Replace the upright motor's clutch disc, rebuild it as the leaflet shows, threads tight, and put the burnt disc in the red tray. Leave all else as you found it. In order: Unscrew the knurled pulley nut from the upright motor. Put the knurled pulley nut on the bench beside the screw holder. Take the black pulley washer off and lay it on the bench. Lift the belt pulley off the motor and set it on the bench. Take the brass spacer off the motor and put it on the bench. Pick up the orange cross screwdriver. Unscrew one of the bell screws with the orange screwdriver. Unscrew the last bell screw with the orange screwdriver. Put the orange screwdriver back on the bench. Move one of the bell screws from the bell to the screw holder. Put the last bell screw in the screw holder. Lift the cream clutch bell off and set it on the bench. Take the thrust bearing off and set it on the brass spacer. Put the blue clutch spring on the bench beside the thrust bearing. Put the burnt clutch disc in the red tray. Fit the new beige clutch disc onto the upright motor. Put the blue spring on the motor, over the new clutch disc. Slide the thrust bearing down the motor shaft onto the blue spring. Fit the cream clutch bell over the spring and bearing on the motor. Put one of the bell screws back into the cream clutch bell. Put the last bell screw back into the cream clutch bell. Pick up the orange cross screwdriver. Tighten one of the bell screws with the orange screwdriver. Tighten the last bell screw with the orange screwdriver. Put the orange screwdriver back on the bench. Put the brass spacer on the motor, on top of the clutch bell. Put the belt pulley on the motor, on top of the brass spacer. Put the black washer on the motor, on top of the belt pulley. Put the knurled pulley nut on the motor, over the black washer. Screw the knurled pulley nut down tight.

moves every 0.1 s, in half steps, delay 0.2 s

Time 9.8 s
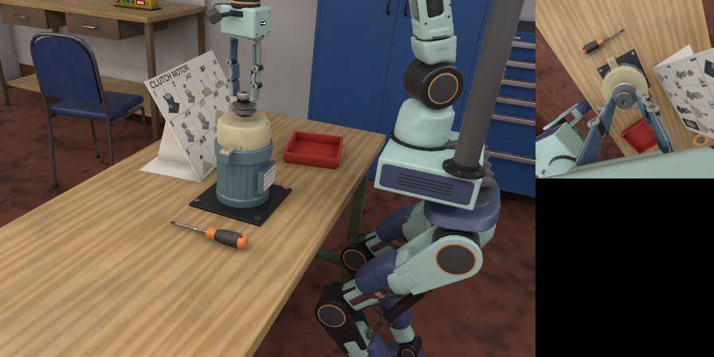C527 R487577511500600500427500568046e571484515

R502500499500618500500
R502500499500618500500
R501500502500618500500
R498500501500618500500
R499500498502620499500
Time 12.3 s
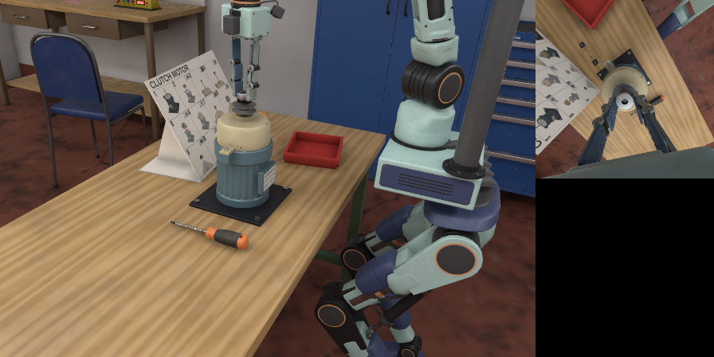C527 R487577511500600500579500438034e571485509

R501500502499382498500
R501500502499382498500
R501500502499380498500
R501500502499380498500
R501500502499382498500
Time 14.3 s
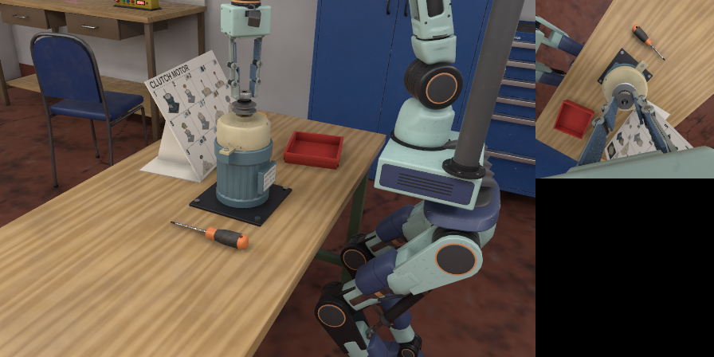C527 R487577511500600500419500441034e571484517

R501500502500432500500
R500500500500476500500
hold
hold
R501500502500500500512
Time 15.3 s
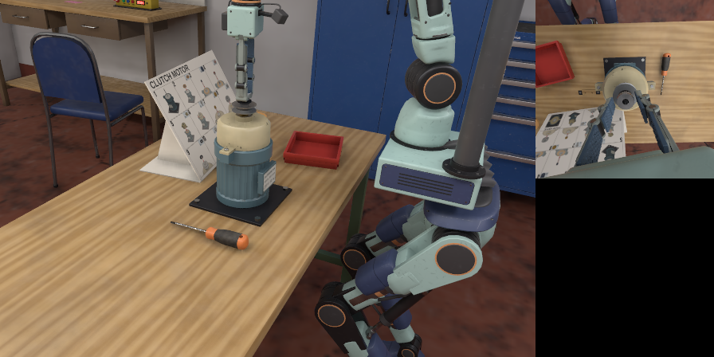C527 R487577512500600500481500402046e571484518

R500500500500592500500
R500500500500612500500
R500500500502618499500
R500500500502618499500
R499500498500618500500
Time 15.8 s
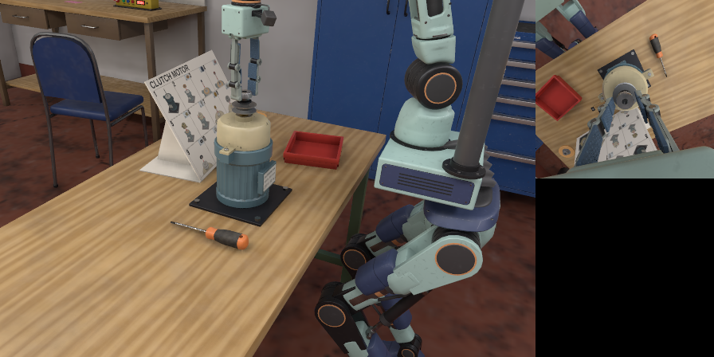C527 R487577511500600500431500428046e571484517

R500500500500620500500
R500500500500618500500e500500487
R500500500500618500500
R502500499500616500500
R501500502500618500500
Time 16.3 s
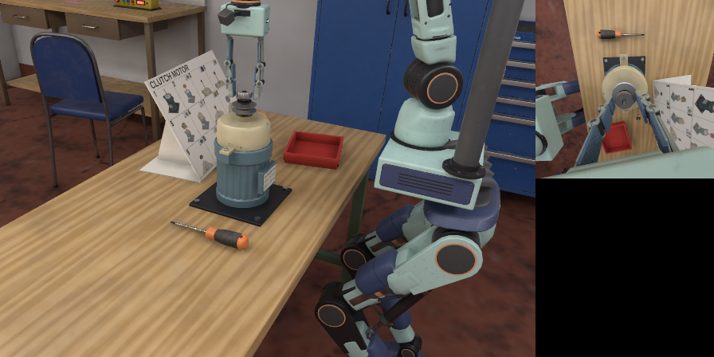C527 R487576512500600500405500530046e571484515

R500500500500618500500
R499500498502618499500
R500500500502620499500
R500500500500620500500
R500500500500618500500
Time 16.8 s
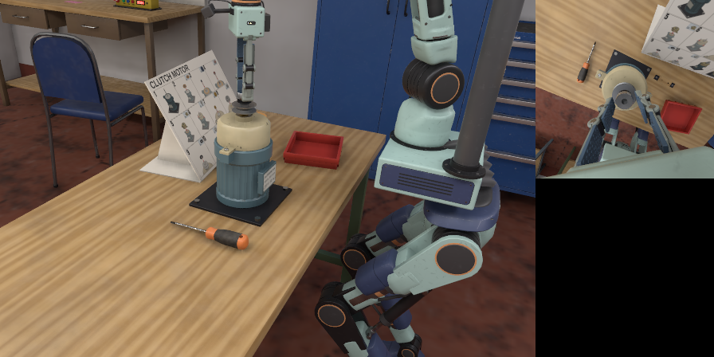C527 R487576511500600500484500599046e571484514

R500500500500616500500
R500500500500618500500
R500500500500618500500
R500500500500616500500
R500500500502618499500
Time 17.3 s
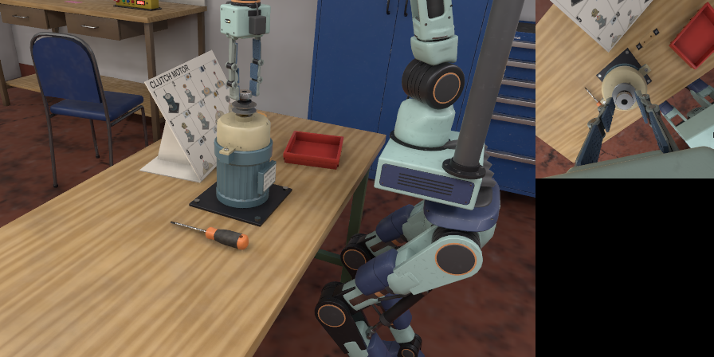C527 R487576511500600500582500557046e571484512

R500500500502618499500
R500500500501616502500e502502486
R500500500501616502500
R500500500500618500500
R498500501500610500460
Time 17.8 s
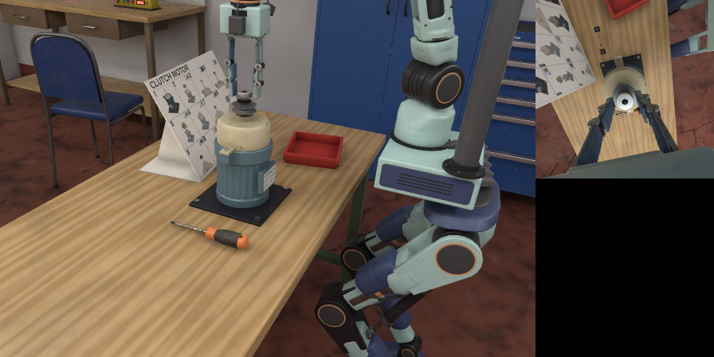C527 R487577512500600500588500453046e571485510

R500500500500568500460
R502500499500522500460
R501500502502502499465
hold
R501500502500500500500
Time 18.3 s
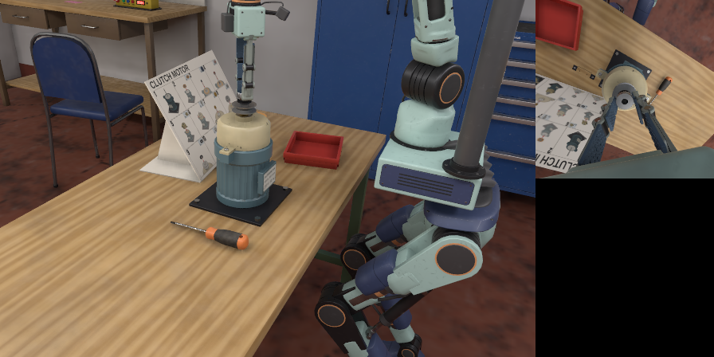C527 R487576511500600500532500405034e572485508

R501500502500492500500
R501500502500452500500
R501500502500408500500
R501500502500386500500
R501500502500380500500
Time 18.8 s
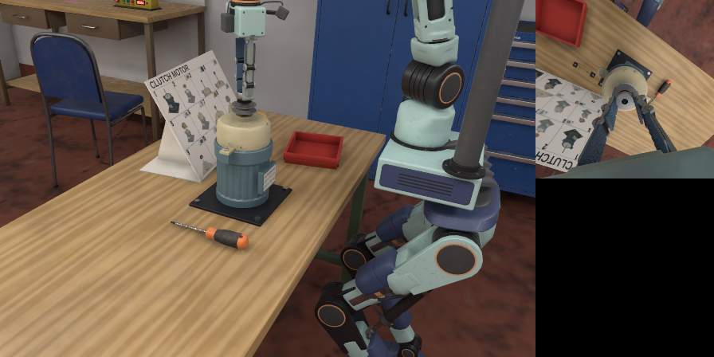C527 R487576511500600500546500411034e572485508

R501500502500380500500
R501500502500382500500
R501500502500384500500
R501500502499382498500
R501500502499380498500
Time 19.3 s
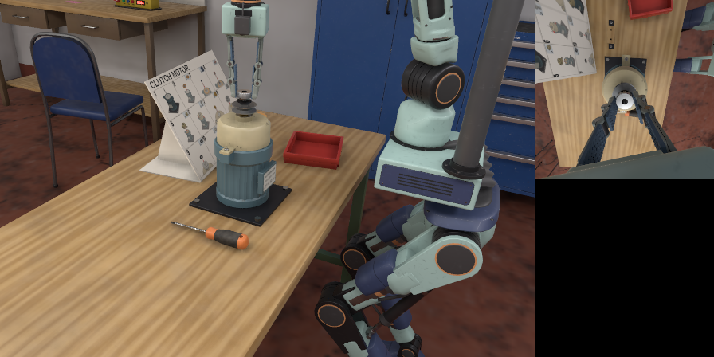C527 R487576511500600500600500500034e572484511

R501500502499382498500
R501500502499382498500
R501500502499382498500
R501500502500382500500
R501500502500380500500
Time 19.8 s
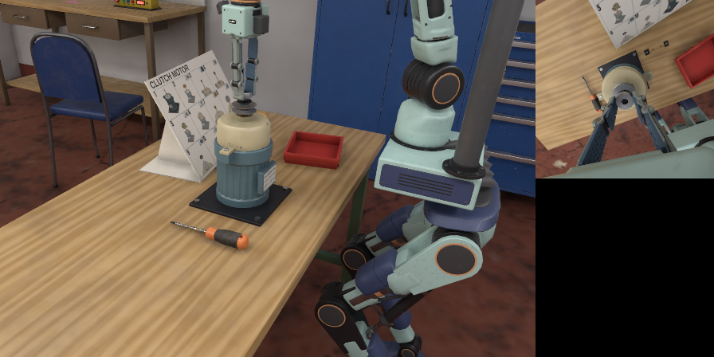C527 R487576511500600500545500590034e572484513

R501500502499380498500
R501500502499382498500e497500499
R501500502499384498500
R500500500499384498500
R501500502499384498500
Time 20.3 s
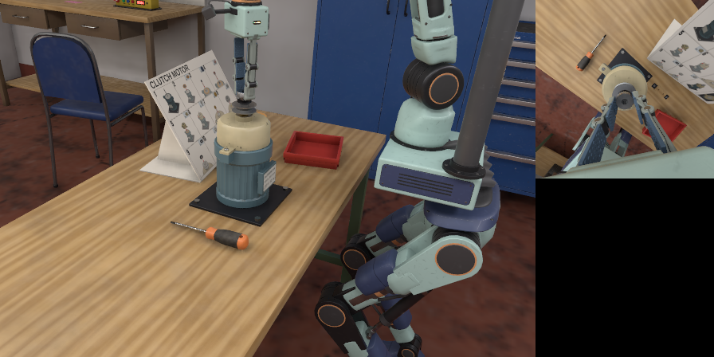C527 R487576511500600500439499579034e572484515

R501500502499382498500
R501500502499380498500
R500500500499382498500
R500500500499382498500
R500500500500382500500
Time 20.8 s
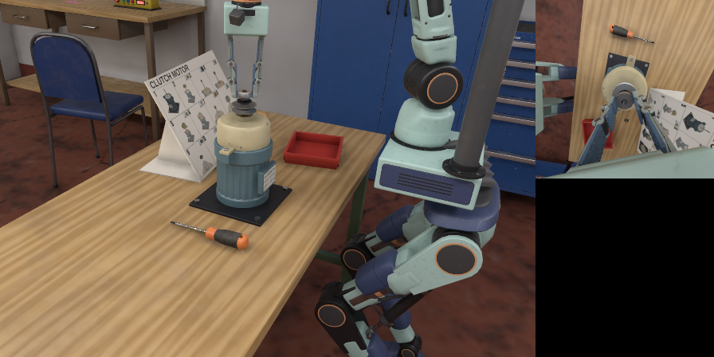C527 R487576511499600500402499481034e572484516

R501500502500382500500
R501500502500392500500
R501500502500432500500
hold
hold
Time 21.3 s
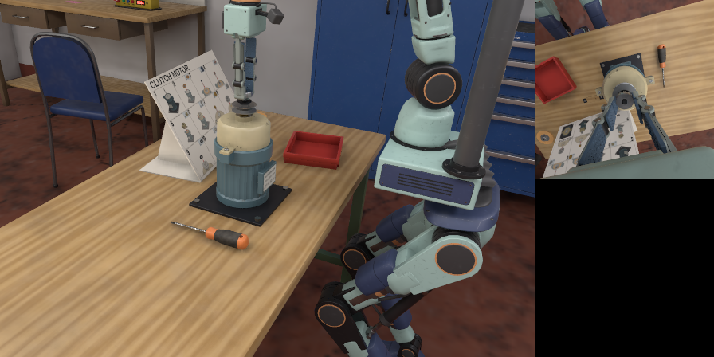C527 R487576511500600500470500404034e571484518

hold
R500500500500500500512
hold
R500500500
hold
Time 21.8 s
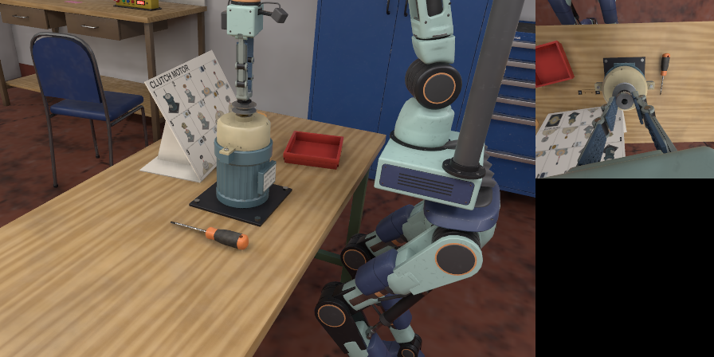C527 R487576511500600500481500402037e571484518

R500500500500526500500
R500500500502574499500
R500500500502606499500
R500500500500614500500
R500500500500618500500
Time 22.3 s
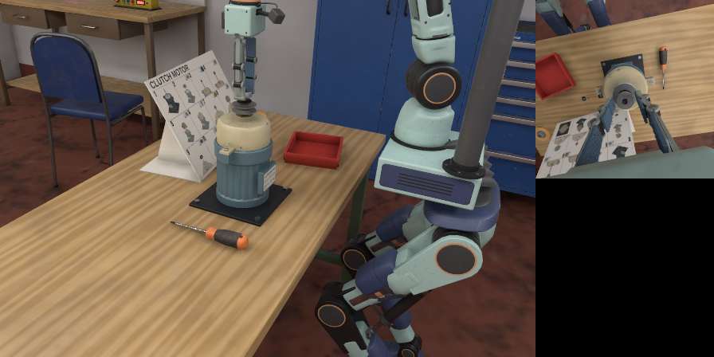C527 R487576511500600500457500410046e571484518

R500500500500618500500e500500487
R499500498500618500500
R501500497502618499500
R501500502502618499500
R500500500500618500500
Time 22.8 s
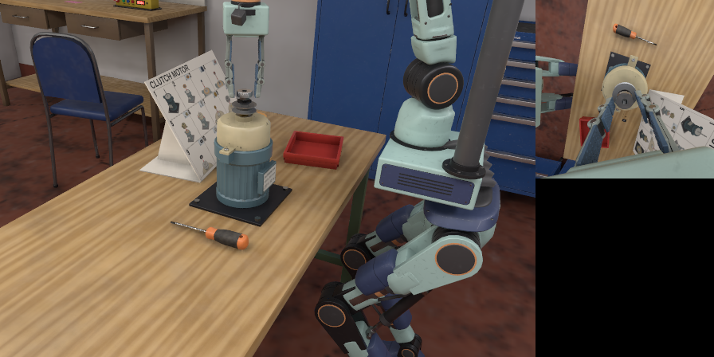C527 R487576511500600500400500498046e571484516

R500500500500618500500
R500500500500618500500
R500500500502620499500
R500500500502620499500
R500502500500616500500
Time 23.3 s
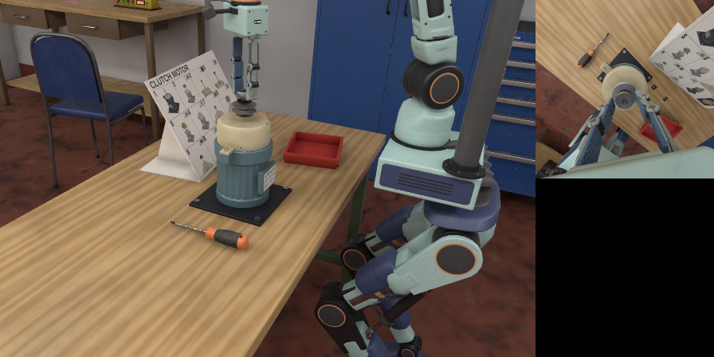C527 R487576511500600500453500588046e571484514

R500500500501618502500
R500500500501618502500
R500500500500620500500
R500500500500620500500
R500500500500618500500
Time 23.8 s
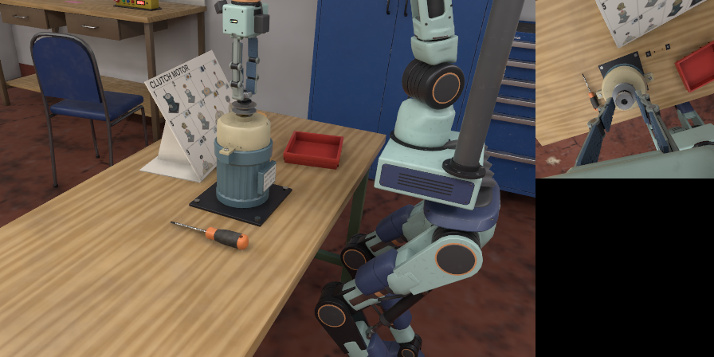C527 R487576511500600500558500582046e572484513

R500500500500616500500
R500500500500618500500e499502485
R500500500500618500500
R499500498500618500500
R501500502502618499500
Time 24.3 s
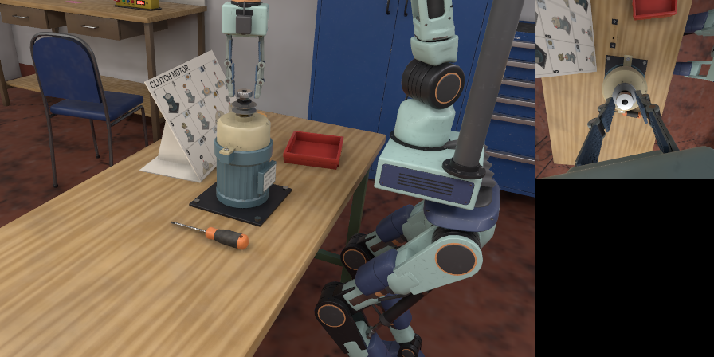C527 R487576512500600500599500484046e572484511

R500500500502616499500
R500500500501590502460
R500500500501542502460
R500500500500512500460
R498500501500502500465
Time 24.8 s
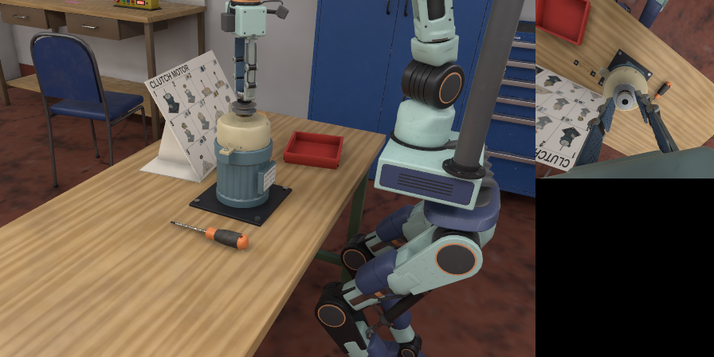C527 R487576511500600500537500407043e572485508

hold
R500500500500498500500
R500500500500472500500
R500500500500426500500
R500500500500394500500
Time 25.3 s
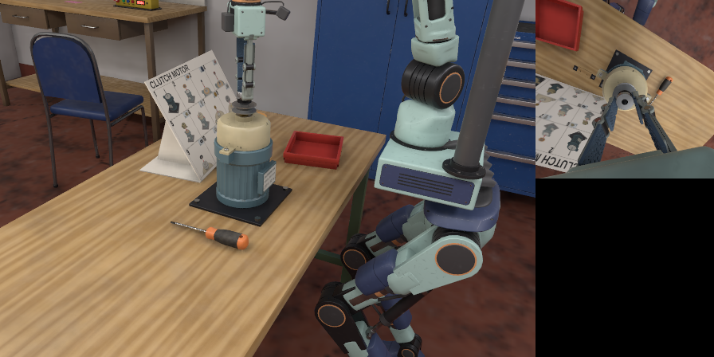C527 R487576511500600500532500405034e572485508

R500500500499384498500
R500500500499384498500
R500500500499380498500
R500500500499382498500
R500500500499380498500
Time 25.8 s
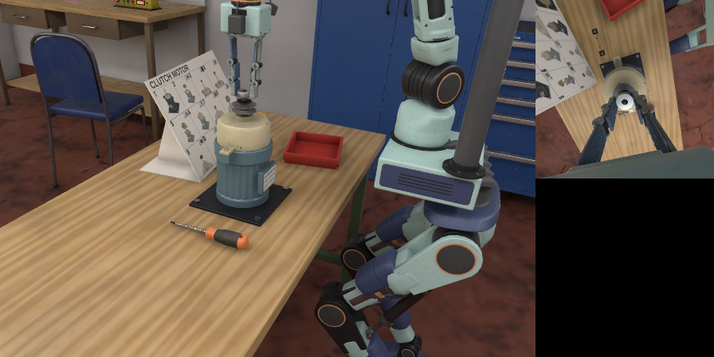C527 R487576511500600501594500467034e572484510

R500500500499380498500
R500500500499384498500
R500500500499384498500
R500500500499382498500
R500500500499382498500
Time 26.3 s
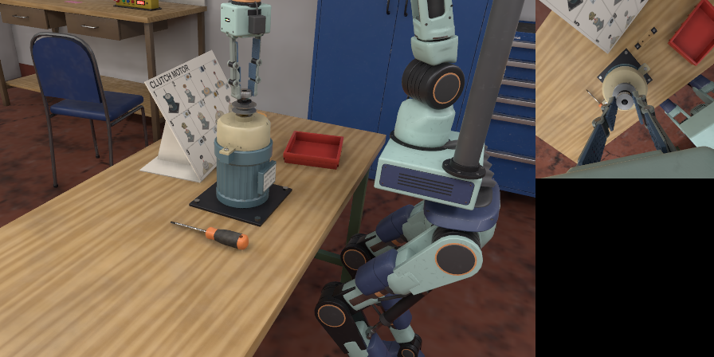C527 R487576511499600500571500570034e572484513

R501500502500382500500
R501500502500382500500
R501500502500382500500e499500498
R501500502500382500500
R501500502500382500500
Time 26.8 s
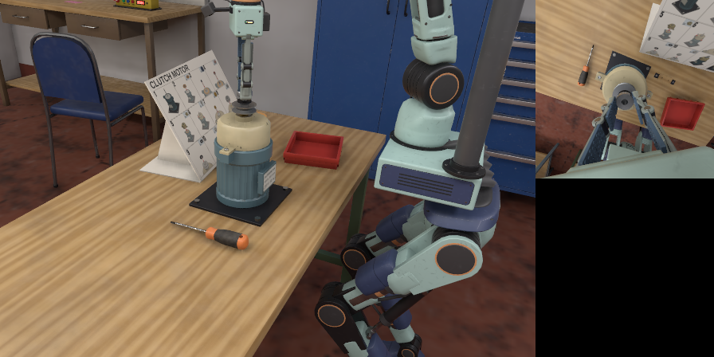C527 R487576511500600500469500595034e572484515

R501500502500380500500
R501500502500382500500
R501500502500382500500
R501500502500382500500
R501500502500384500500
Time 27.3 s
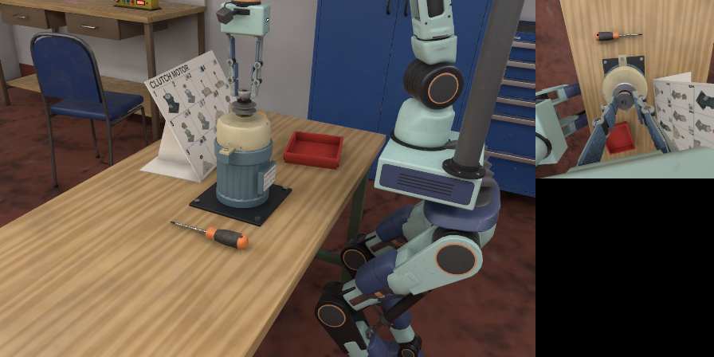C527 R487576511500600500401500514034e572484516

R501500502500382500500
R501500502500382500500
R499500503500382500500
R499500503500410500500
R499500503500456500500
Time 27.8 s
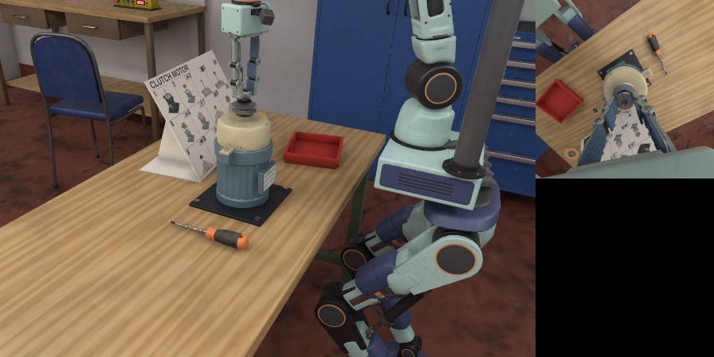C527 R487576511500600500444500417034e572484517

hold
hold
R498500501500500500512
hold
hold
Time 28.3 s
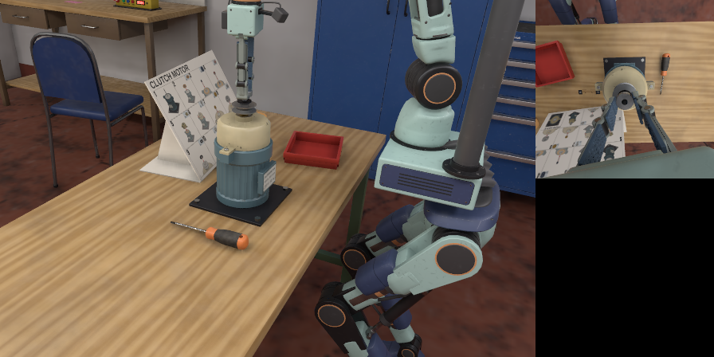C527 R487576511500600500481500402034e572484518

hold
R502500499500510500500
R502500499500550500500
R500500500500592500500
R500500500500612500500
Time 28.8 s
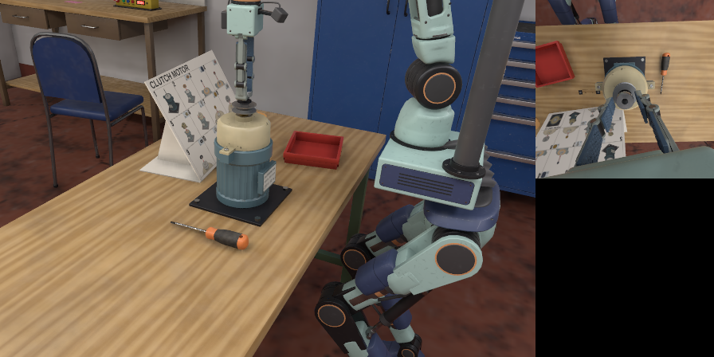C527 R487576511500600500479500402046e572484518

R500500500500616500500
R500500500500620500500
R500500500500618500500
R499500498500618500500e498502487
R500500500500618500500
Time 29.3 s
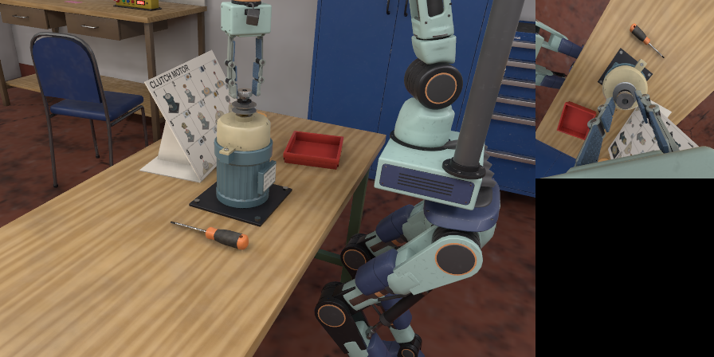C527 R487576512500600500407500464046e572484517

R500500500502618499500
R500500500500618500500
R500500500500616500500
R500500500500618500500
R500500500500618500500
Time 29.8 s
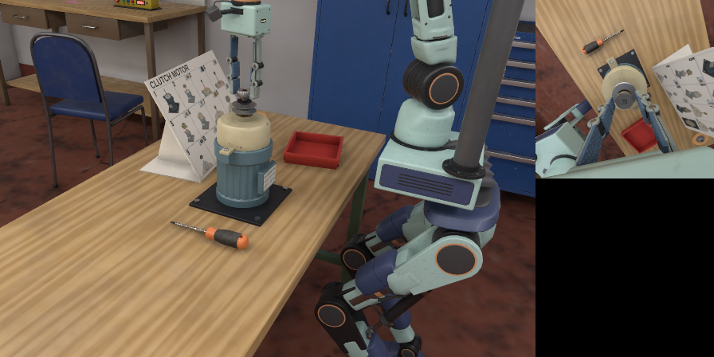C527 R487576511500600500427500568046e572484515

R500500500500618500500
R500500500500620500500
R500500500500618500500
R500500500500616500500
R500500500500618500500
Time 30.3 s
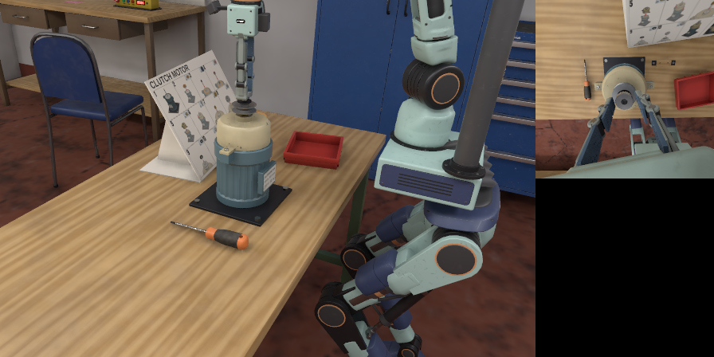C527 R487576511500600500529500596046e572484513

R500500500500618500500
R500500500500618500500e500500487
R500500500500618500500
R499500498502618499500
R500500500502618499500
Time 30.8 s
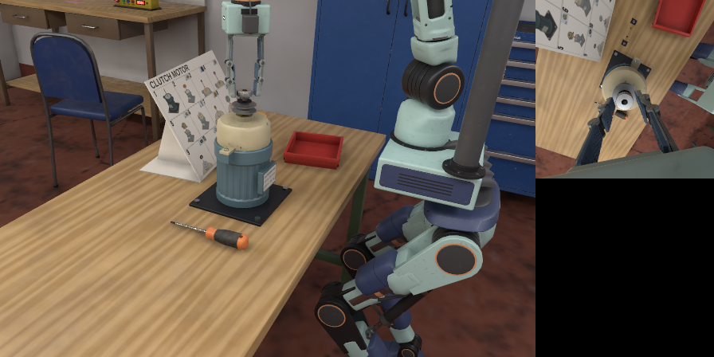C527 R487576512500600500599500517046e572484511

R500500500501616502500
R500500500501618502500
R500500500500610500460
R500500500500568500460
R500500500500524500460
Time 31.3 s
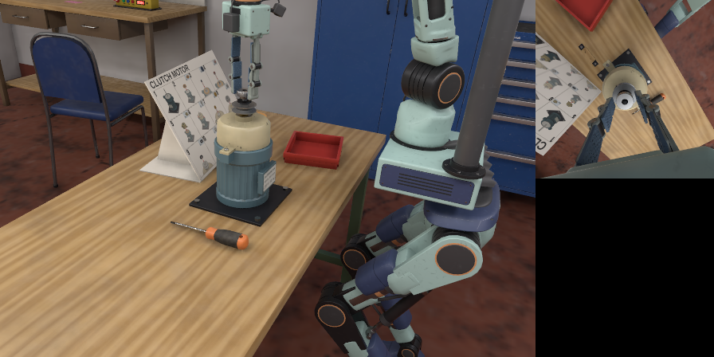C527 R487576511500600500560500420046e572485509

R501500502500504500460
hold
hold
R500500500500492500500
R500500500500450500500
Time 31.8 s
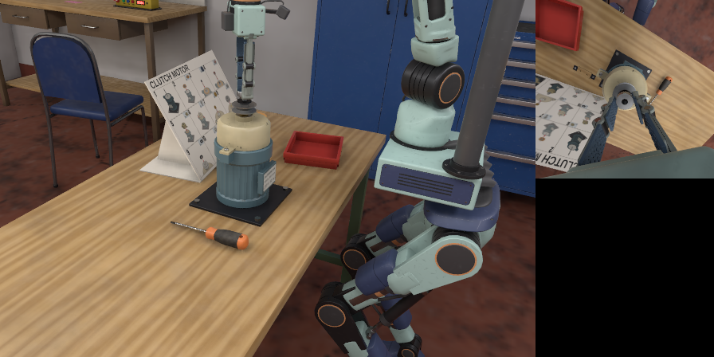C527 R487576511500600500532500405034e572485509

R501500502500406500500
R501500502500388500500
R501500502500384500500
R500500500500382500500
R500500500499382498500
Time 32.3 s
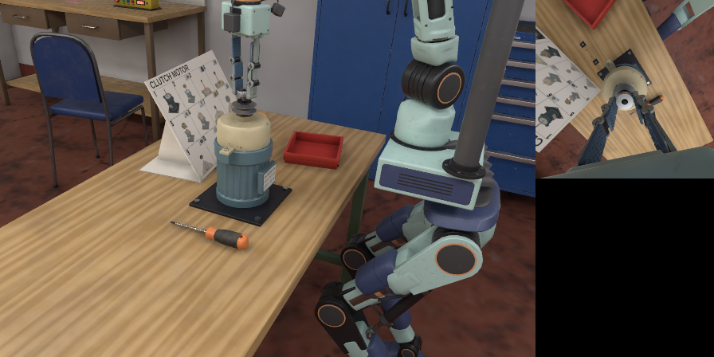C527 R487576511500600500579500439034e572484510

R500500500499382498500
R501500502499382498500
R501500502499382498500
R501500502499382498500
R500500500499382498500
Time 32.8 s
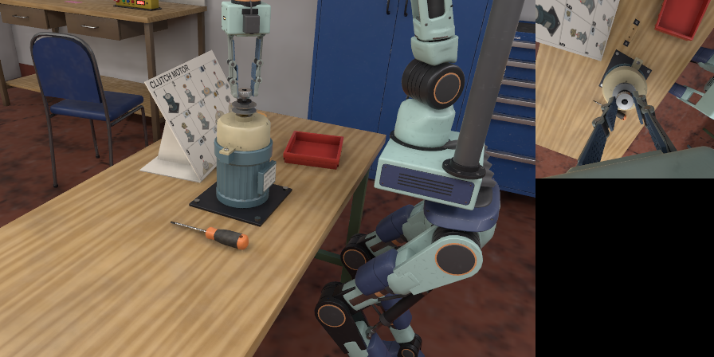C527 R487576511500600500590500543034e572484512

R500500500500382500500e499500498
R501500502500382500500
R501500502500382500500
R501500502500382500500
R501500502499382498500
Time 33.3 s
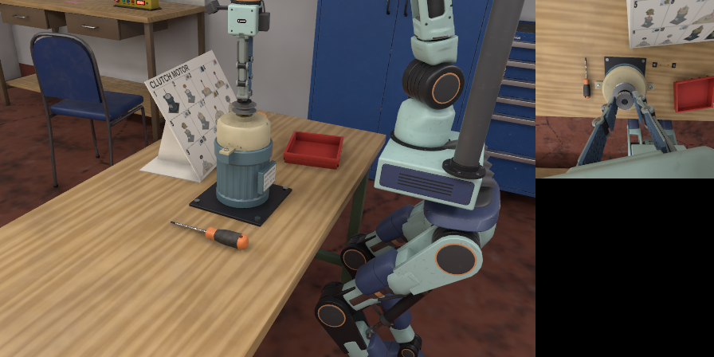C527 R487576511500600500502500600034e572484513

R501500502499380498500
R501500502500380500500
R501500502499382498500
R501500502499384498500
R501500502500382500500
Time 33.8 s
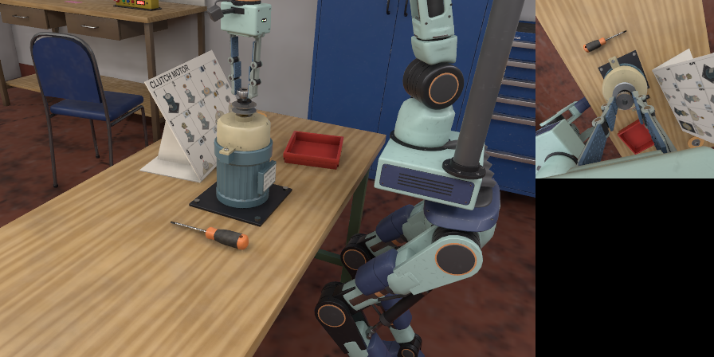C527 R487575511500600500411500545034e572484515

R501500502500382500500
R501500502499382498500
R500500500499382498500
R500500500500384500500
R500500500500390500500
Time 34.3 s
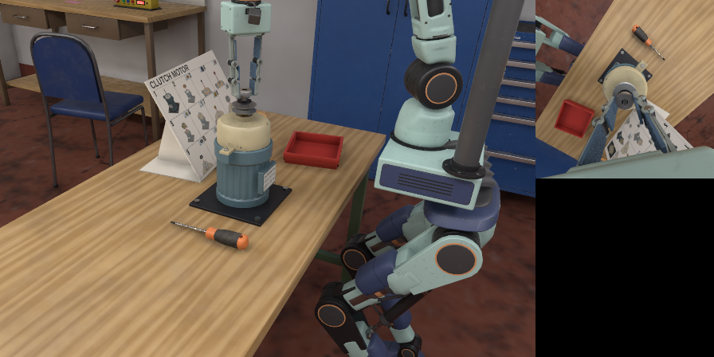C527 R487575511500600500420500440034e572484517

R500500500500432500500
R500500500500476500500
hold
hold
R501482502500502500500
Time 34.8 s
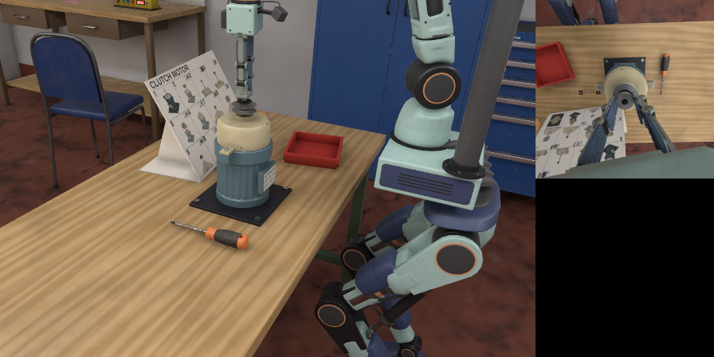C527 R487575511500600500481500402034e571484518

R502466504500508500500
R508462516500536500500
R514472529500570500500
R519496540500594500500
R522522545500608500500
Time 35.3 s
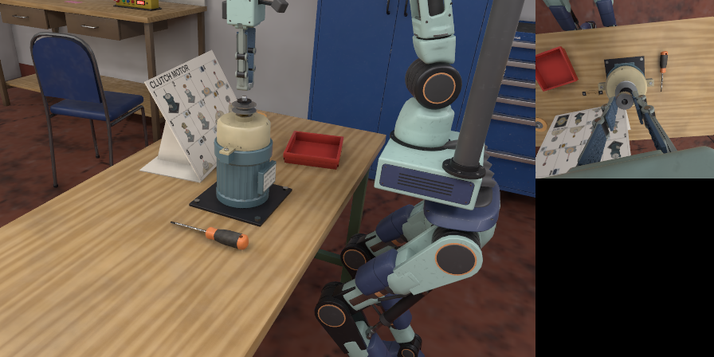C527 R488570513500600500469500405034e573484518

R523538549502614499500
R523542549502616499500
R524540546500614500500
R524540546500614500500
R525540548502618499500
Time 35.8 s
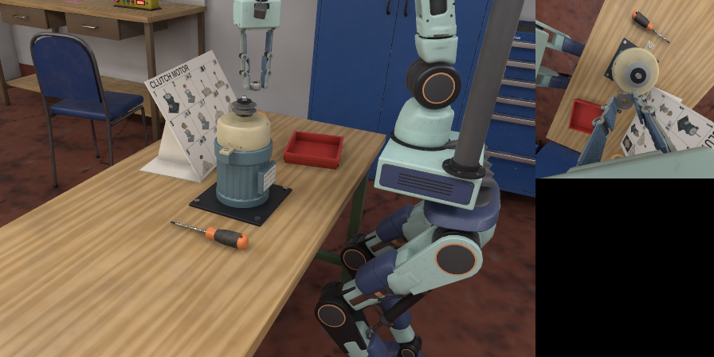C527 R493575525500600500403500474034e577483520

R523542549502616499500
R523544549502616499500
R525546548502616499500
R524556546502616499500e486504498
R522566545501612502500
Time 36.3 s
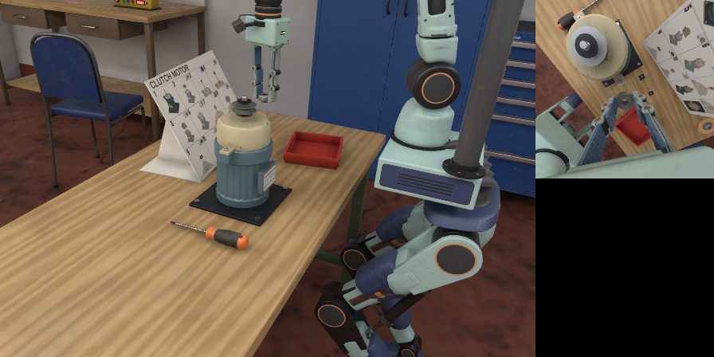C527 R499587538500600500432500573034e578482521

R520582541501604502500
R521596539502592499500
R515604526502564499500
R507610514501536502500
R503610507501516502500
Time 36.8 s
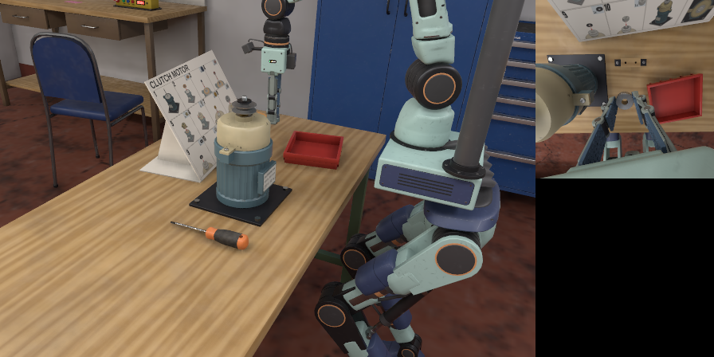C527 R505608550501600500525500597034e569485522

R503610501
R499592498
R500572500
R500546500
R501526497
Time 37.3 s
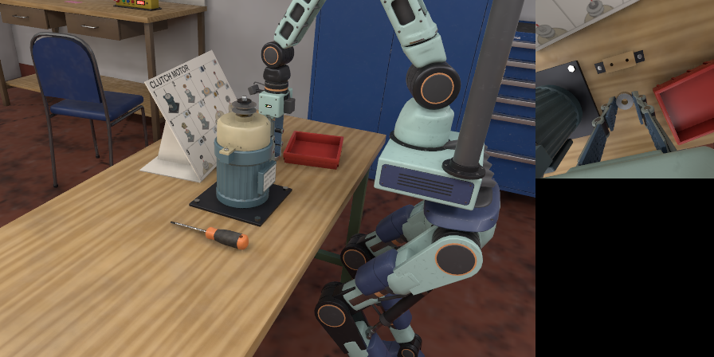C527 R506637552501600500542499591034e549495526

R500510500
R500502500
hold
hold
R500502500500500500517
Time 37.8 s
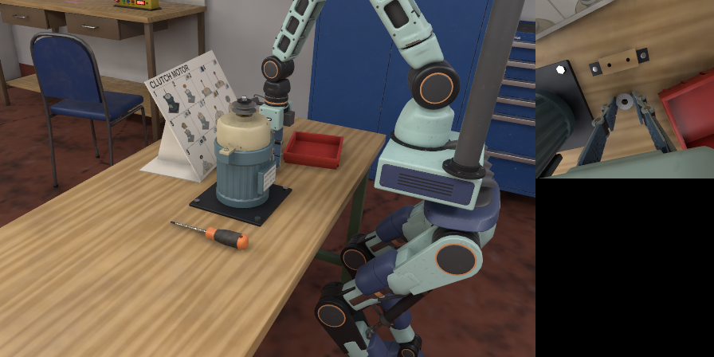C527 R506644552500600500542500591034e544498528

hold
hold
hold
hold
hold
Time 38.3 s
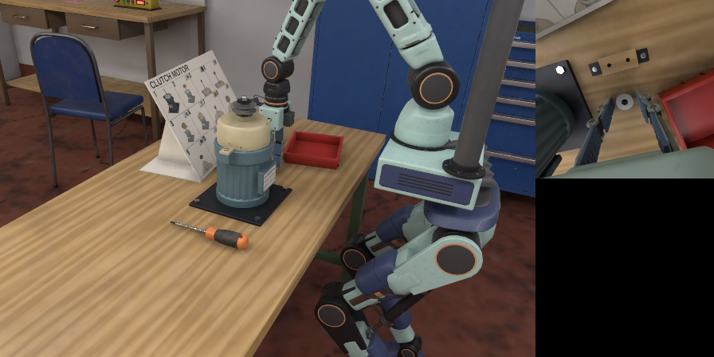C527 R506644552500600500542500591051e544498528

R500492500
R500476500
R500452500
R498424501
R498404501
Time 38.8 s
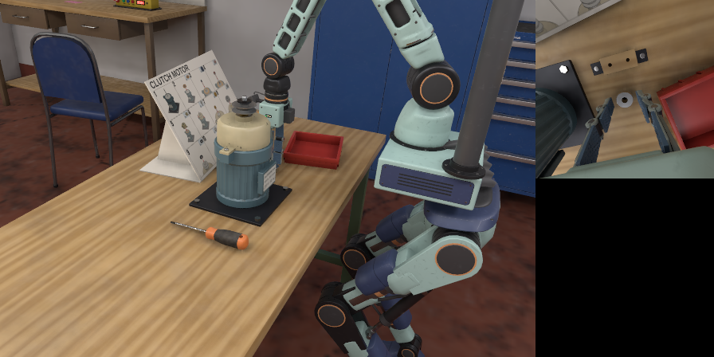C527 R506641552500600500541500591051e546497528

R499396498
R498396496
R497394493
R490396485
R486400476
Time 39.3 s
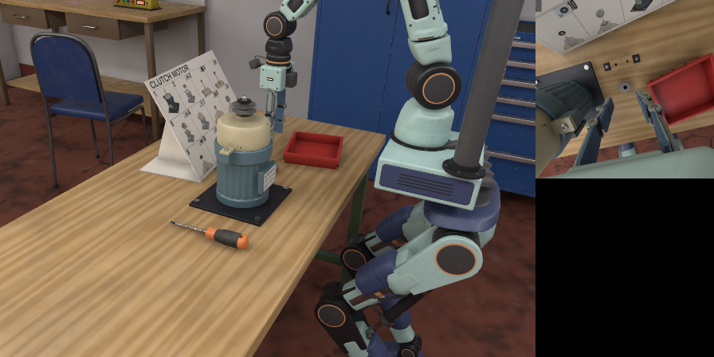C527 R506614551499600500541500591051e564487523

R480402463
R477410453
R470418443
R465424432
R463432427
